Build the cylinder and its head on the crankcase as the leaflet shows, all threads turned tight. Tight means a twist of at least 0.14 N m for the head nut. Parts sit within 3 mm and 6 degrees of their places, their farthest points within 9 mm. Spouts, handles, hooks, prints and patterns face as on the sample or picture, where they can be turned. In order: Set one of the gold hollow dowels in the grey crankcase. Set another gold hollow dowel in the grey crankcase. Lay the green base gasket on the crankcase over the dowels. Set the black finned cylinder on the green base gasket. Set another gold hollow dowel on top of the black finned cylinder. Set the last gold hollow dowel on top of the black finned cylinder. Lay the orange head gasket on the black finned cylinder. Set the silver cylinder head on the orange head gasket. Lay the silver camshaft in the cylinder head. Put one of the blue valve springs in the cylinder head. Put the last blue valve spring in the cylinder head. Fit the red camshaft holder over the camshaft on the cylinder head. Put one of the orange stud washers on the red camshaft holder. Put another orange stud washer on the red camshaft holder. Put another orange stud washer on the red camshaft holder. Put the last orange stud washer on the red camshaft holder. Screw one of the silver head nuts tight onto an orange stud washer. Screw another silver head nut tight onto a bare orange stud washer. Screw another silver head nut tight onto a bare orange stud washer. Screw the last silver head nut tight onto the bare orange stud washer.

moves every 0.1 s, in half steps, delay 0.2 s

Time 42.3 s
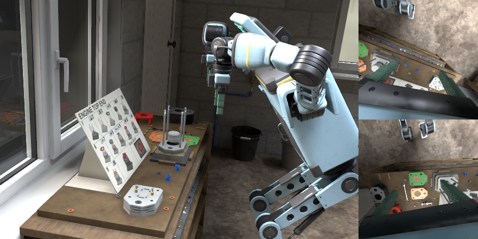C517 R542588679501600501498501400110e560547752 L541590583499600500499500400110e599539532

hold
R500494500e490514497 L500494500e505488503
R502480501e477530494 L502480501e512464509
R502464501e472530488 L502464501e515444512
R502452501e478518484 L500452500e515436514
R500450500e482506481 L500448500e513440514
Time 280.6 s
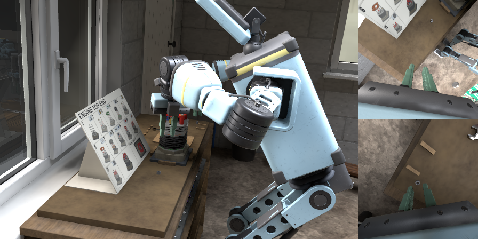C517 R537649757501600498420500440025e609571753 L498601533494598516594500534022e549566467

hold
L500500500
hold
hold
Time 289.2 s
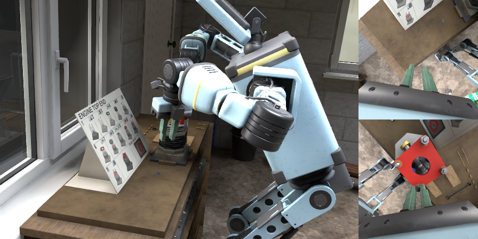C517 R517610648502600501425501566012e536539719 L498601526490598516587501549022e557566465

R492502498501612504500e506472487
R492502498501612502500e506472487
R492502500501612502500e508472488
R492502500501612504500e509472484
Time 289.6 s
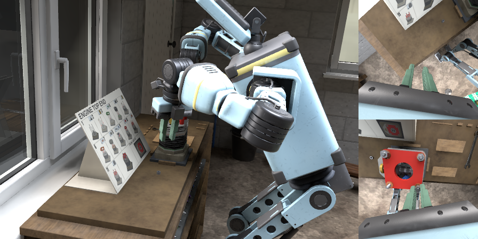C517 R517611648502600501498499600012e538533717 L498601526490598516587501550022e557566465

R492502500503610503500e506476487
R494502500501600502500e496508501
R494502500501586502510e491524510
R493502502501552502500
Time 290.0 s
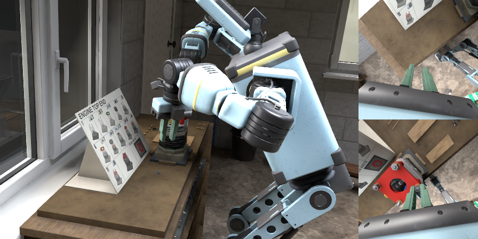C517 R517611647502600501572498569012e539528714 L498601526490598516587501550022e557566465

hold
hold
R502498499500492500500
R500498500501454498500
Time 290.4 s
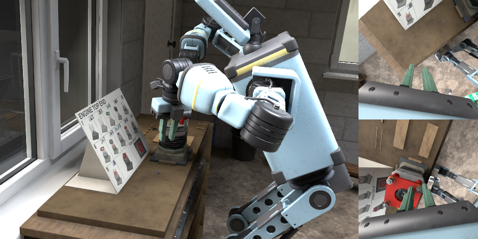C517 R516611648501600501594498535022e538531715 L498601526490598516587501549022e557566465

R500500500501412498500
R500502500498394499500
R500500500498392499500
R500500500500390500500e494520507
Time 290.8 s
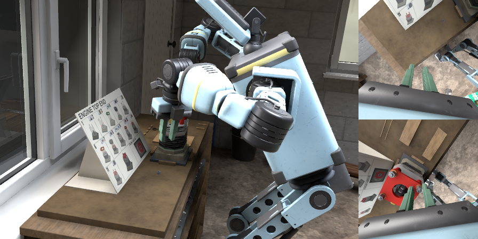C517 R516611647502600502576498564022e537533716 L498601526490598516587501549022e557566465

R500500500500390500500
R500500500501390498500
R500500500501390498500e495520505 L500500500
R500500500498390499500
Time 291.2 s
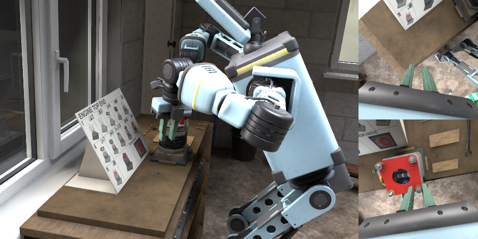C517 R516611648501600501504499600022e536539719 L498601526490598516587501549022e557566465

R501500498498390499500e497518505
R500502500501390498500
R500500500501390498500
R500500500498390499500e498516501
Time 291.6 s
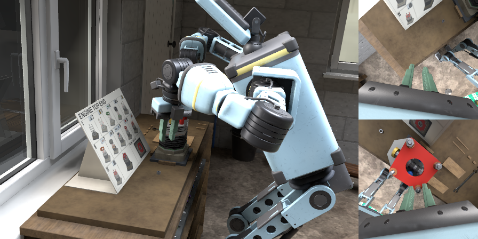C517 R516611648501600501429500570022e535543720 L498601526490598516587501550022e557566465

R500500500498390499500
R502500501500390500500
R500500500500390500500e498512501
R500500500501390498500
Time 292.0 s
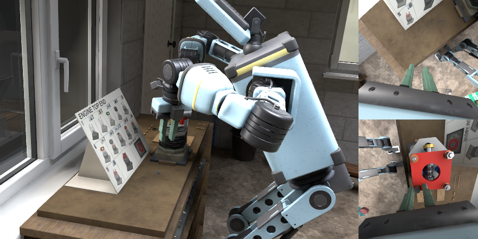C517 R516611647501600501400501494022e534547721 L498601526490598516587501549022e557566465

R500500500501390498500
R500502500499390498500e497518503
R500500500498390499500
R500500500498390499500
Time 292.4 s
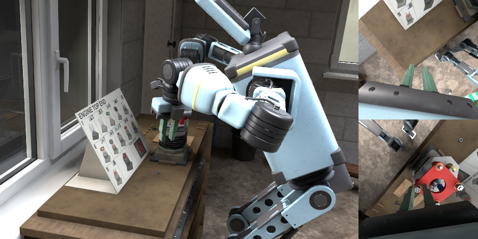C517 R516611647501600502437502422022e533551721 L498601526490598516587501549022e557566465

R500500500500390500500e498514501
R500500500500390500500
R501500498501392498500e498506501
R500500500501410498500
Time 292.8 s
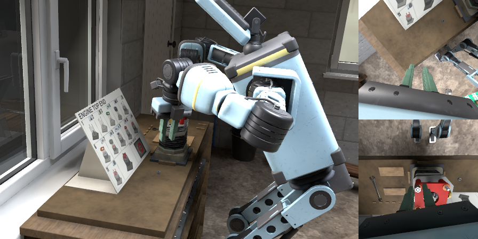C517 R516611648501600501515501401022e533554721 L498601526490598516587501549022e557566465

R500500500500432500500
R500502500500462500500
hold
hold
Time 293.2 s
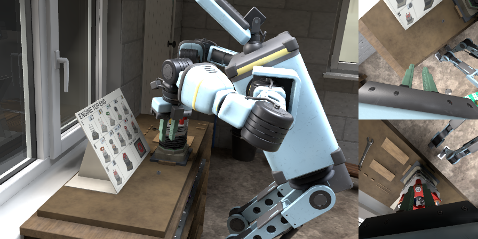C517 R516611647502600501574500432022e532556721 L498601526490598516587501549022e557566465

R500500500500500500478
hold
hold
hold
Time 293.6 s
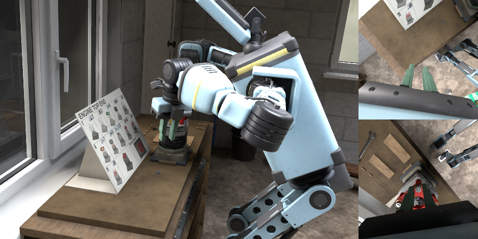C517 R516611647501600501577500436016e532557721 L498601526490598516587501549022e557566465

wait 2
R499500502500546500500
R499500502500594500500e505486503
R500500500502610501500
R500500500502610501500
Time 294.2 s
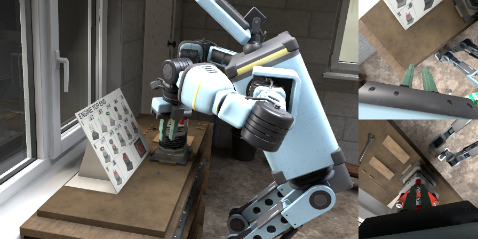C517 R516611647502600501568500427012e532556721 L498601526490598516587501549022e557566465

R500500500501608502500e502486499
R500500500501610502500
R501500498501610502500e502482499
R501498498499610502500
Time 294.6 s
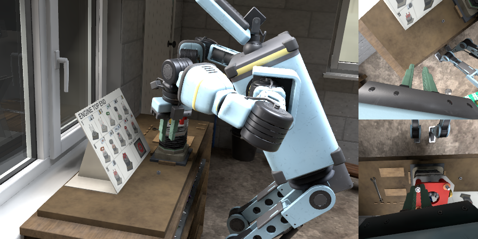C517 R516611648502600501492501400012e533553721 L498601526490598516587501549022e557566465

R501498498500610500500e503482497
R499498496500610500500
R499498496501610502500e502480494
R497498495501610502500
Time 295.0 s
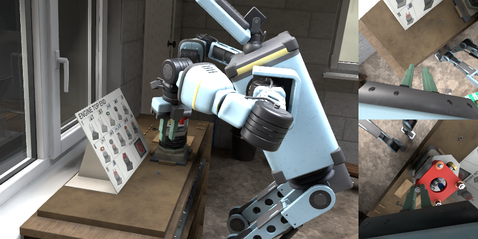C517 R516611648502600501420502440012e534550721 L498601526490598516587501549022e557566465

R497498495499610502500e503480495
R497498495499610502500
R495498495499610502500
R495498497501610502500e503478495
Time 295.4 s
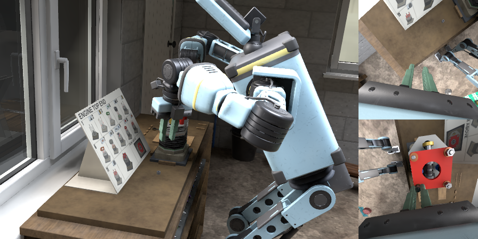C517 R517611648502600502402502519012e535546720 L498601526490598516587501549022e557566465

R495498497501610504500
R493498496501610504500
R493498496501610502500e505474491
R492498498501610502500e505472489
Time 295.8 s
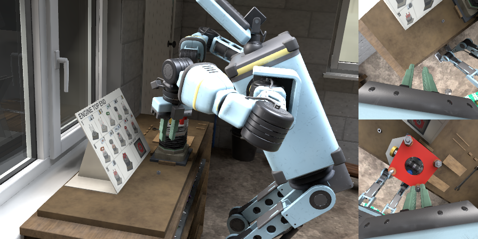C517 R517611648502600501448500585012e535542720 L498601526490598516587501549022e557566465

R492498498503610503500e505474491
R492498500503610503500e505474489
R492498500503610503500e505474489
R494498500503608503500e505474489
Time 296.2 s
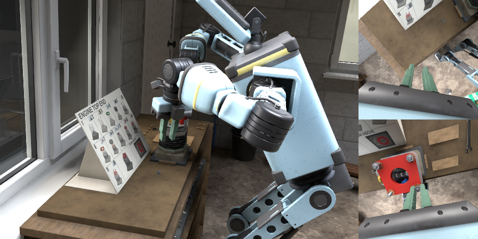C517 R517611647503600501528499596012e537537718 L498601526490598516587501549022e557566465

R494498500503590503500
R493498502503566503510
R493498502501536502500
hold
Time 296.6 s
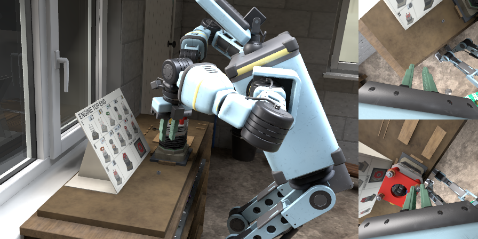C517 R517611647502600501587498549012e538533716 L498601526490598516587501550022e557566465

R500500500
R502500501502492501500
R502500501500454500500
R500500500501412498500e494518507
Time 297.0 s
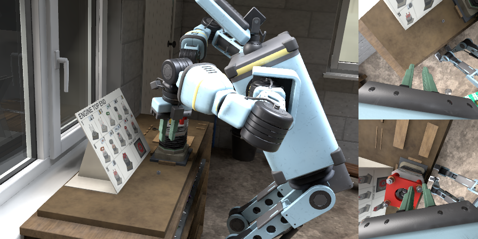C517 R516611648501600501594498535022e538532716 L498601526490598516587501549022e557566465

R500500500501394498500
R501500498498390499500
R500500500498390499500e496520507
R500500500500390500500
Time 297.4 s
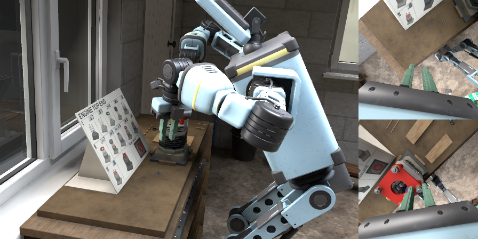C517 R516611648502600502562498579022e537535717 L498601526490598516587501549022e557566465

R500500500500390500500
R500500500501390498500e495520505
R500500500501390498500
R500500500498390499500
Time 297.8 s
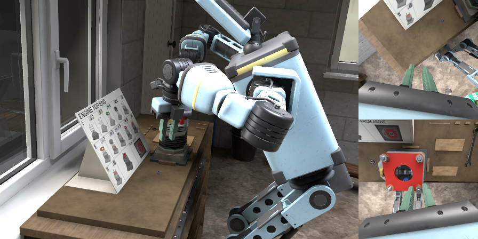C517 R516611647501600501484499599022e536540719 L498601526490598516587501549022e557566465

R500502500498390499500e497520505
R500502500501390498500
R500500500500390500500e496514499
R500500500498390499500
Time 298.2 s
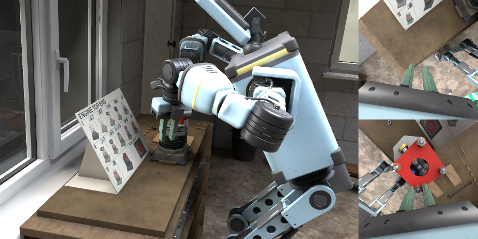C517 R516611648501600501416501554022e535545720 L498601526490598516587501549022e557566465

R500498500499390498500
R500500500501390498500e496512501
R500502500500390500500
R500500500498390499500
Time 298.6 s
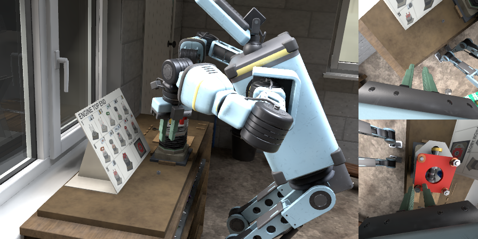C517 R516611647502600501404502474022e534549721 L498601526490598516587501549022e557566465

R500500500499390498500e498514501
R500500500500390500500
R500500500500390500500
R500500500500390500500e498514501
